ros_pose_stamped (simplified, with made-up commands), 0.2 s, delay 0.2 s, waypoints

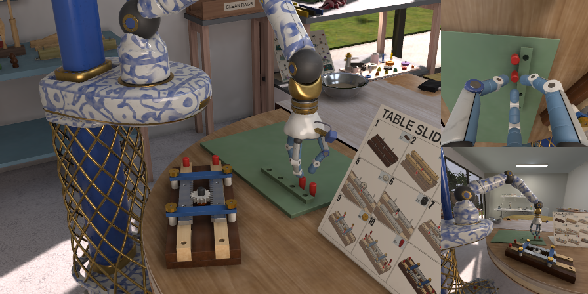R 574 -121 830, 0 0 -100, -87 -48 0, 23, tips 0 -20 146, 16 10 146, -17 10 147. Base. Camera 937 -1207 1426, -43 80 -42, 89 45 -4
pose: {position: {x: 0.5742, y: -0.1208, z: 0.8300}, orientation: {x: 0.861, y: -0.508, z: -0.002, w: 0.001}}
gripper: {position: 0.0230}
thumb: {thumb_x: 0.0000, thumb_y: -0.0198, thumb_z: 0.1464}
index: {index_x: 0.0165, index_y: 0.0097, index_z: 0.1461}
middle: {middle_x: -0.0168, middle_y: 0.0098, middle_z: 0.1469}
base: {forward: 0.0000, left: 0.0000, turn_left: 0.000}

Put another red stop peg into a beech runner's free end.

pose: {position: {x: 0.5729, y: -0.1207, z: 0.8027}, orientation: {x: 0.862, y: -0.508, z: -0.003, w: 0.001}}
thumb: {thumb_x: 0.0000, thumb_y: -0.0190, thumb_z: 0.1466}
index: {index_x: 0.0166, index_y: 0.0097, index_z: 0.1460}
middle: {middle_x: -0.0168, middle_y: 0.0099, middle_z: 0.1469}
base: {forward: 0.0001, left: 0.0003, turn_left: -0.001}
